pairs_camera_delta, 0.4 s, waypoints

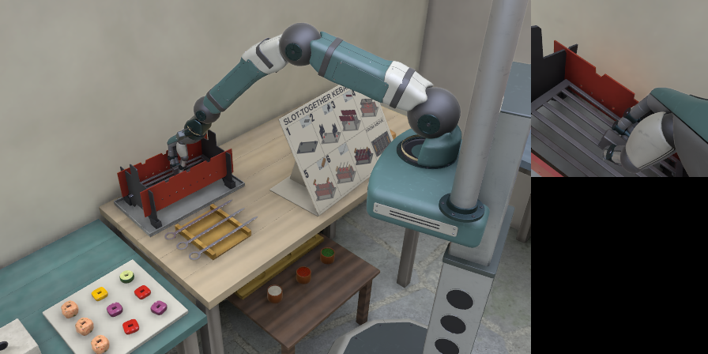R -262 -23 1656, -6 93 36, -69 -30 66, 5, tips 15 34 124, 22 55 126, 4 54 124. Base. Camera 1042, -2 -81 -59

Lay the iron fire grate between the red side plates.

position x=-2 y=+5 z=+1 rotation rx=-0.1 ry=-0.2 rz=+0.3 grip=-5 thumb thumb_x=+2 thumb_y=+21 thumb_z=-8 index index_x=-2 index_y=-16 index_z=-7 middle middle_x=+0 middle_y=-7 middle_z=-3 | base forward=+0 left=+0 turn_left=+0.0
